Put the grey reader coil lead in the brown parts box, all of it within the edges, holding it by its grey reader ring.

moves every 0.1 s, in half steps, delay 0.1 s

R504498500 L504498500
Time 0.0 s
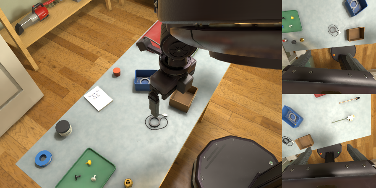C555 R559627409500600500570500571110e641600383 L514623329500600500571500571110e512507271

L502498500
L498498498
R502500500 L493498493500496502500
L487496489500494502500
L481496484502492502500e508502483
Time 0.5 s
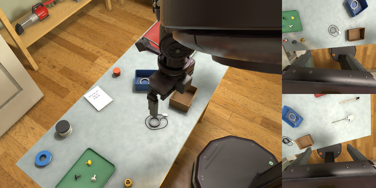C555 R559627409500600500570500571110e641600383 L513623329500600500570500571110e513507270

L476498480502490502500e508504479
L472498475502488502500e510506477
L470500473502486502500e510508475
L470502471502486502500e513510469
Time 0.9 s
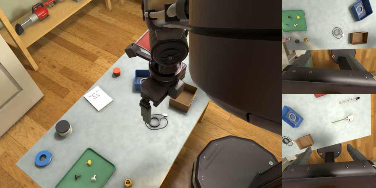C555 R559627409500600500570500571110e641600383 L507623325499600501565500576110e515508265

L471504467504484502500e515518469
L475508468504484500500
L479512470504484498500
L484518472506484497500
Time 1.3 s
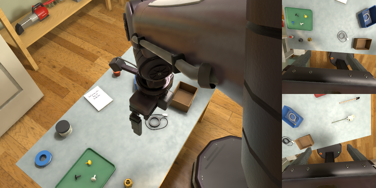C555 R559627409500600500570500571110e641600383 L499625318498600504555498584110e519513256

L490524477506486497500e517542467
L497528484507488495500e514554473
Re496498504 L507534491509488491500e514560475
L514540501509490489500
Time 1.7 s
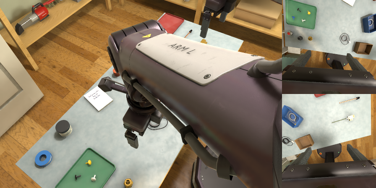C555 R559627409500600500570500571110e641601383 L496630313501600509545492589110e522521250

L522544518511496489500
L530548529511500489500e506572501
L534546541511502487500e499570514
L537544558511506487500e494572526
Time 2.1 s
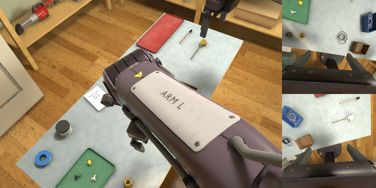C555 R559627409500600500571500571110e641600383 L500641316510598517540481590110e524536247

L542544566509512489500e491570535
L543538574509516491500e486564545
L543532580509520491500e481556556
L543526582509522493500e478548564
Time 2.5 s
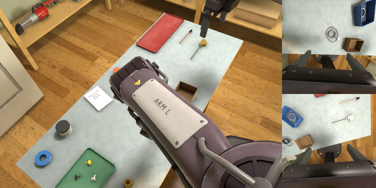C555 R559627409500600500571500571110e641600383 L509651330521595523545470584110e522550255

L541518584506524497500e478538570
L537514582504528498500e475530576
L531508579504530500500e475520580
L525502575504532504500e477510580
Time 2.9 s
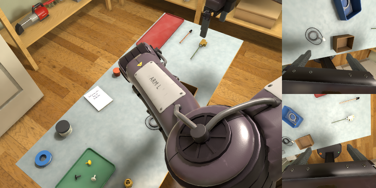C555 R559627409500600500570500571110e641600383 L517656349529593523559464573110e517559270

L518498568501532508500e476500582
L509494561499530512500e478492582
L499490556497530514500e481484581
L491488549497530514500e485480577
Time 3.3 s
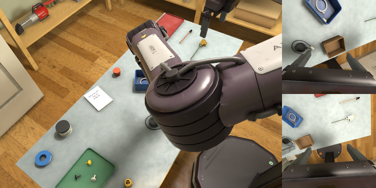C555 R559627409500600500570500571110e641600383 L520656365529594516576467556110e512559287

L486484543497526516500e488474571
L481482536496524518500e490470567
L475480532494524518500e494470562
L471478530494520518500e497470558
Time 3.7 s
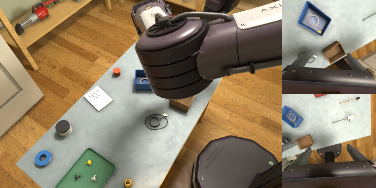C555 R559627409500600500570500571110e641600383 L517653375520598508590478539110e509553302

L470476525496518518500e495464550
L472478522497516516500e498468544
L474478518497512514500e501474538
L477480514497510512500e503480532
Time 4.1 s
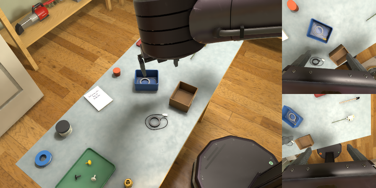C555 R559627409500600500570500571110e641601383 L510649380509600503596491526110e508546312

L481484510497508510500e504484526
L487488507497506508500
L494490503497504506500
hold
